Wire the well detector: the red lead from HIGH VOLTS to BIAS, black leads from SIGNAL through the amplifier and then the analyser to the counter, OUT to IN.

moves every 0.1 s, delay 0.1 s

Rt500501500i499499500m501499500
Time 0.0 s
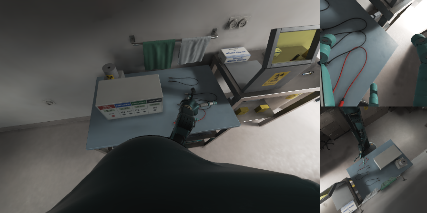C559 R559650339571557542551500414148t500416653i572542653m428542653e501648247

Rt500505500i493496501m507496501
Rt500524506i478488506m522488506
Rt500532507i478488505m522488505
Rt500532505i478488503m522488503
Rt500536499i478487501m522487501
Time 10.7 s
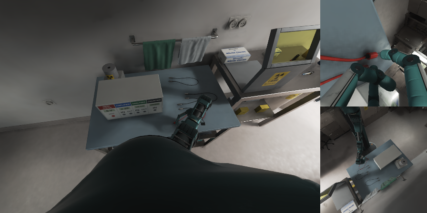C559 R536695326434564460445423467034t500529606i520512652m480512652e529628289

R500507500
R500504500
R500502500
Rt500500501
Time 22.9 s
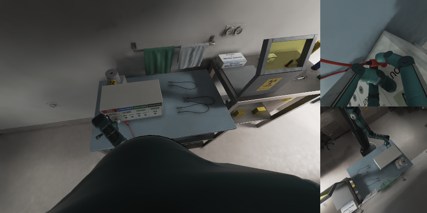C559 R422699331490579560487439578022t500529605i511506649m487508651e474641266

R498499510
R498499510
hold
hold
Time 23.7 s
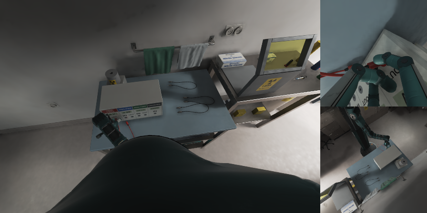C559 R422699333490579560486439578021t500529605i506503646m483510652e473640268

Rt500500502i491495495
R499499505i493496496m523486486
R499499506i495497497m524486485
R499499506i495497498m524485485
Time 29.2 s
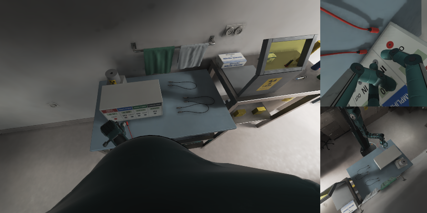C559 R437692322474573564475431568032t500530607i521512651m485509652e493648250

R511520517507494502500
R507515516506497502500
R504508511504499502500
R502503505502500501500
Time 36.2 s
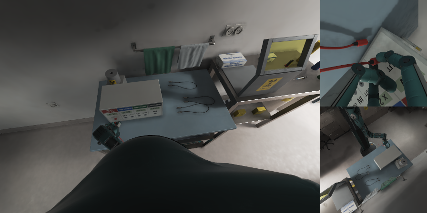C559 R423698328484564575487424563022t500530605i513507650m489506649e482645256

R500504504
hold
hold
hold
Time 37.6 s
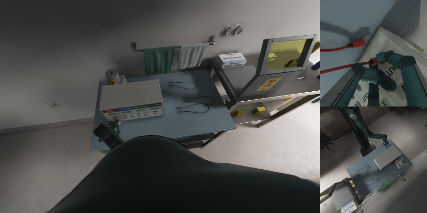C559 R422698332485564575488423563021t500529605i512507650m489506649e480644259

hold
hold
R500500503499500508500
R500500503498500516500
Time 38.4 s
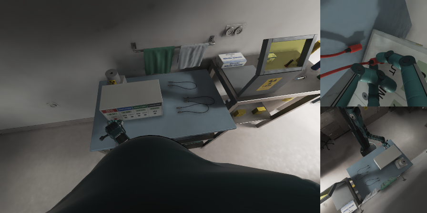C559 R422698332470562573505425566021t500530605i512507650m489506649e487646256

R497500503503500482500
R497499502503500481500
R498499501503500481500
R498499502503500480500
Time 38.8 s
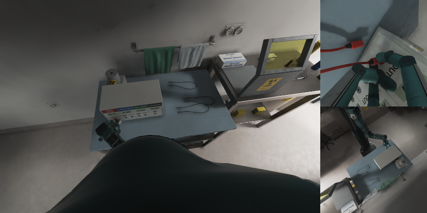C559 R422698333487564576484423562022t500530605i512507650m489507649e479644260

R497499502503500480500
R497499501503500483500
R498500502501500497500
R500500502499500512500
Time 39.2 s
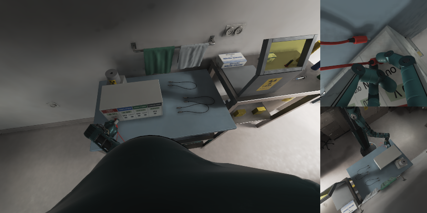C559 R422698333500563578470426560022t500530605i512507650m489507649e472641262

R501500502497500518500
R501500502497499518500
R500500502499499512500
hold
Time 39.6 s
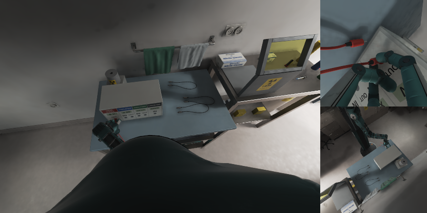C559 R422698333485564575487423562021t500529605i512507649m489507649e479644259

hold
R499500504500500500500
R498500506
hold
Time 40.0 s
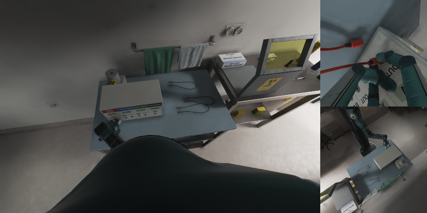C559 R422698334485564575487423563022t500530605i512507649m489507649e479644260

hold
hold
R499500503
R499500501
hold
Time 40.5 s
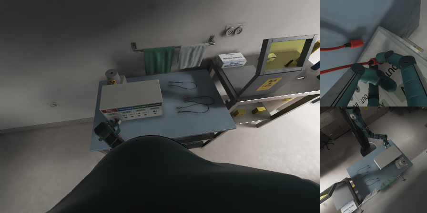C559 R422698333485564575487423563021t500530605i512507649m489507649e480644260

hold
hold
Ri508505499m491505498
hold
Ri509505498
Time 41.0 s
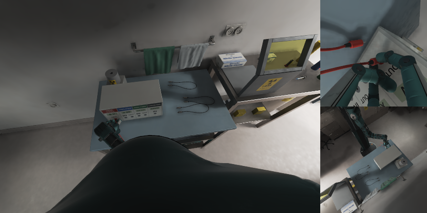C559 R422698333485564576487423562025t500530605i514508648m486508647e480644259

Rt500500501i505503501m494503502
Rt500500502i499499503m501499504
Ri494497503m505497503
Ri495497503m506497503
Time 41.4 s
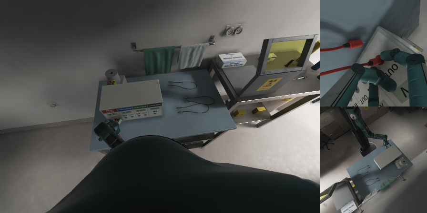C559 R422698333485564576487423562032t500530606i519511651m481511650e480644259

Rm503498502
hold
hold
R501500495
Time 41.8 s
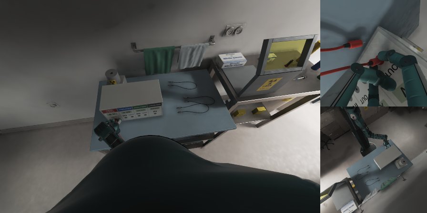C559 R422698333485564576487423562028t500530607i516509652m484509652e480644259

R502500491499501500500
R502500489499502500500
R502500489
R502500490500501500500
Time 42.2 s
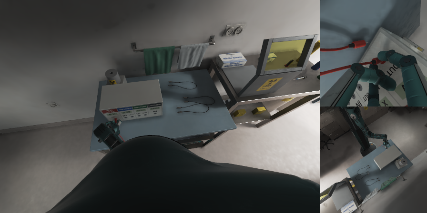C559 R423698329486564575488424563028t500530607i516509652m484509652e481645257

R502500491499501500500
R502500494
hold
hold
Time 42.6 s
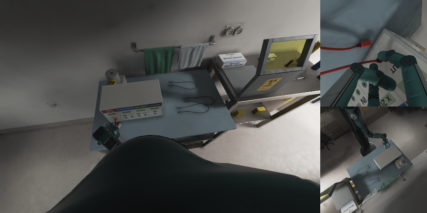C559 R423698326487565575489424564028t500530607i516509652m484509652e483645256

hold
Ri492495500m510494499
Ri490494499
hold
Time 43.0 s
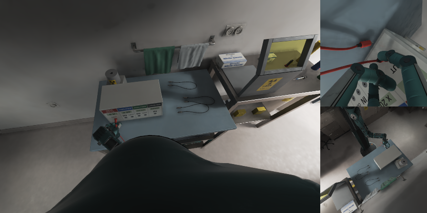C559 R423698326487565575489424564022t500530607i513507653m488507652e483645256

Ri494496498
Ri491495497m507496498
Ri488493495m510494496
Rt500500499i485491492m512493494
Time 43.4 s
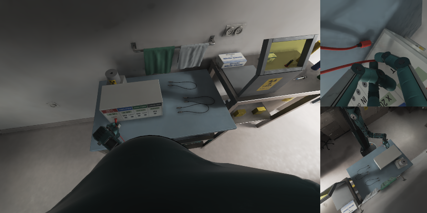C559 R423698326487565575489424564017t500530607i509505653m492505653e483645256

Rt500500498i482490489m514492492
Ri482490488m516491489
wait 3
R499500501
R498499501
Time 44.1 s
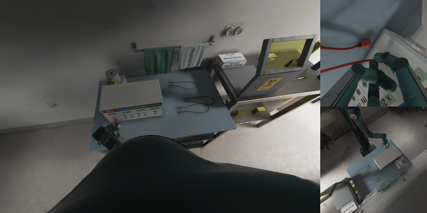C559 R423698326487565575489424564016t500530605i508505653m492504653e482645256

R498499502
R498500504
R498500507
R498499510t500499499i495497496m504498497
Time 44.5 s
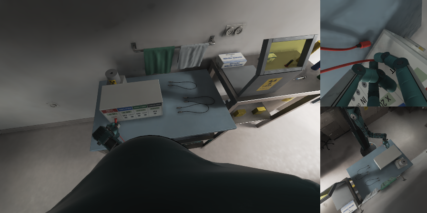C559 R423698327487565574489424564016t500530605i508505653m492504653e482645257

R498499512i493496494m505497495
R498499513i491495493m507496494
R498499514t500500501i488493492m509495494
R498500511i485492492m512493495
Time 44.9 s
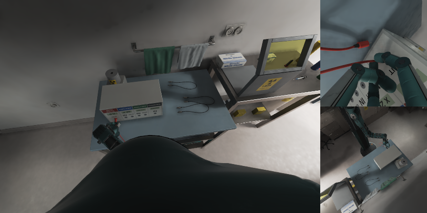C559 R423698329487566574489425565016t500529604i509505651m492505651e480645259

R498499510t500501502i487492494m511493497
hold
hold
hold
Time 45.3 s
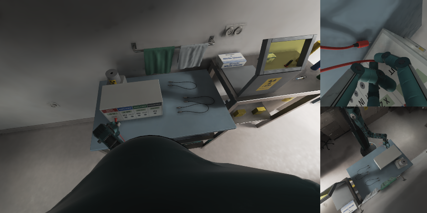C559 R422698330487566574488425565016t500530606i509505652m492504652e480645259

R498500507
R499500503
R499500501
R500500499
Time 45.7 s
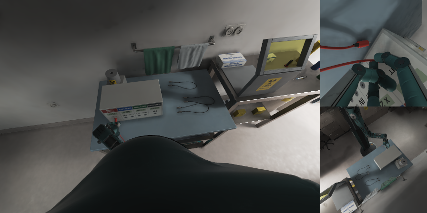C559 R423698328487565575489424564016t500530606i509505652m492505653e481645257

R500500499
Ri494497497m504498496
Ri492495495m506497494
Ri489493493m507496494
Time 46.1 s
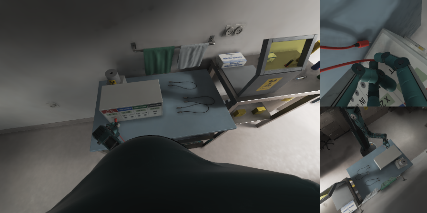C559 R423698327487565575489424564017t500530606i509505653m491505652e482645257

Ri486492491m510494492
Ri509505499m491505499
Rt500500499
Rt500499498i509505499m491505499
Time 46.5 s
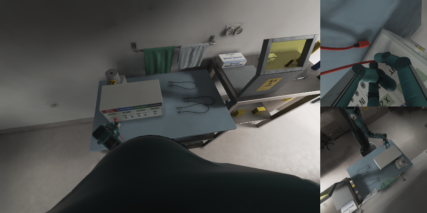C559 R423698327487565575489424564023t500530606i512507651m487508650e482645256

Ri512507501m489506501
Ri506504502m495503502
Rt500500501i503502502
Rm501500501
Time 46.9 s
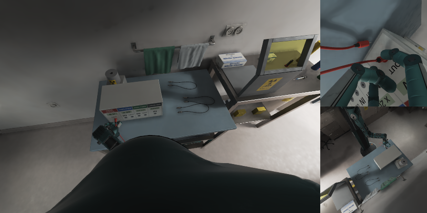C559 R423698327487565575489424564036t500529605i521512653m479512652e482645256

Rt500501502
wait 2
R501483494
R502467488501499500500
R502462488505495498500
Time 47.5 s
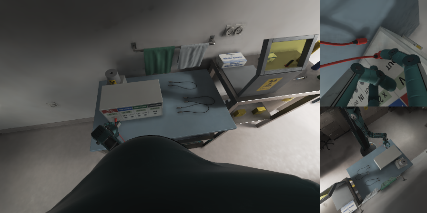C559 R423691325486565575489424564036t500530606i521512653m479512652e483646255

R503462491509490497500
R503465495511487497500
R501469498510485497500
R500472501509484496500
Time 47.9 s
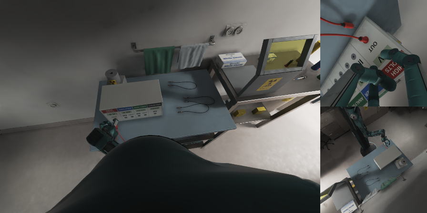C559 R424675322474554580475416549036t500530607i521512653m479512652e488647251

R500475503508484496500
R499478505506484496500
R498480505506484496500
R497482506505484495500
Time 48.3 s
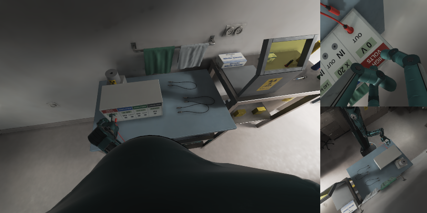C559 R423665324457548576459414532036t500530606i521512653m479512652e490647250

R497485507505483495500
R497487507504483495500
R497488507504483494500
R497489508504483494500
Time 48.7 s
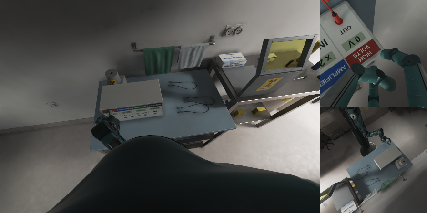C559 R421658327442548566446417514036t500530606i521512653m479512652e489647252

R498491508504483494500
R499492509504484495500
R499493509504484495500
R500494509504483494500
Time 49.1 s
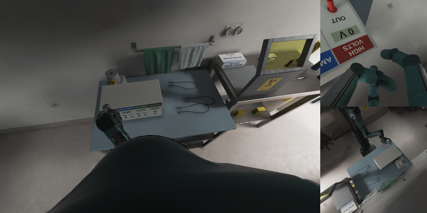C559 R420655330431549553439421494036t500530606i521512653m479512652e487646256

R500494510504483494500
R501495511504483494500
R502496511504483494500
R503496511504484494500
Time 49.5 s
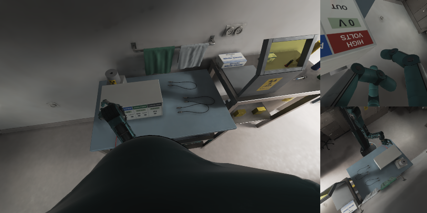C559 R420653334424553537436428472036t500530606i521512653m479512652e486645263

R504496512505484494500
R505496513505483494500
R507496513505483494500
R508496514505484494500
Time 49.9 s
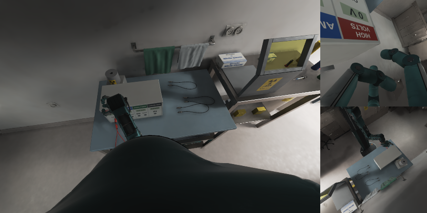C559 R423651340421559520441438449036t500530607i521512653m479512652e484642270

R508497515505484495500
R509497517506484495500
R510496517506484495500
R511496518506484494500
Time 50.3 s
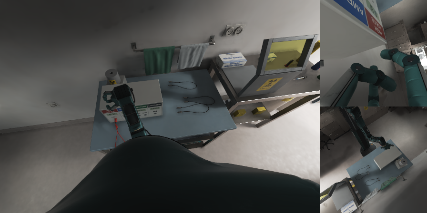C559 R426650346423563507450446433036t500530606i521512653m479512652e484639279

R511496519507484494500
R512496520507484495500
R512496521506484496500
R511495523507484496500
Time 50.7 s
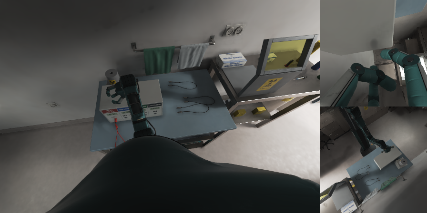C559 R432648356428569493467458415036t500530606i521512653m479512652e485634289

R510495524507484496500
R509494524507484496500
R506493525508484497500
R501493526508484498500
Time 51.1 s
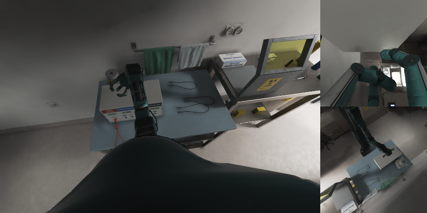C559 R435646365434573485485468406036t500530606i521512653m479512652e485626299

R497493526507484499500
R493493522505487499500
R490494516504490500500
R493497508
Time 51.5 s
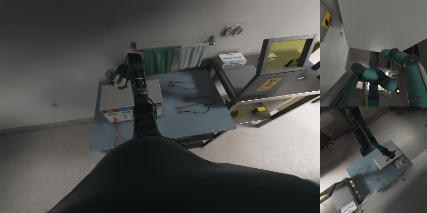C559 R432643375438575478505476403036t500530606i521512653m479512652e484615309

R498499502501499500500
hold
hold
R500500500500500500500 B501500499
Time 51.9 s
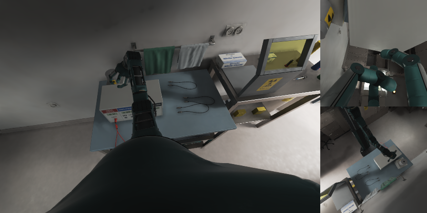C559 R432643375438576478506477403036t500530606i521512653m479512652e483614310

B509500494
B523500485
B534499478
R500504506 B534499478
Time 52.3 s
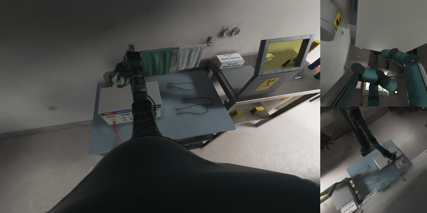C559 R432642376438576478506477403036t500530606i521512653m479512652e483614309

R500504505 B522500486
hold
hold
hold
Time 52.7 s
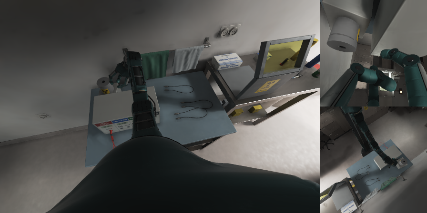C560 R432643374438575477506476403036t500530607i521512653m479512652e484614307

hold
hold
hold
hold
